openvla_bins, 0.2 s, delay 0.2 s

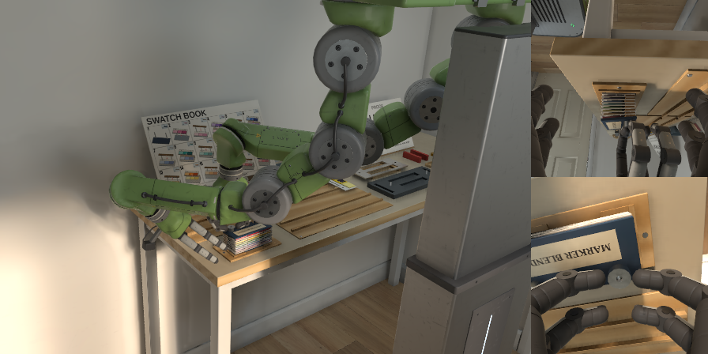R -97 130 1386, -7 89 44, -89 15 -43, 22, tips 19 -19 131, 18 19 131, -18 19 130, -18 -18 131. L -155 154 1297, 54 50 68, -60 -33 73, 126, tips 18 72 147, 18 -72 147, -18 -71 147, -18 71 147. Base. Camera 711, 4 -92 -39

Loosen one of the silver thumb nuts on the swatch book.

128 128 128 128 128 128 23 128 127 128 128 128 128 128 126 128 128 130 128 128 128 128 128 128 128 255 128 128 128 128 128 128 128 128 128 128 128 128 128 128 128
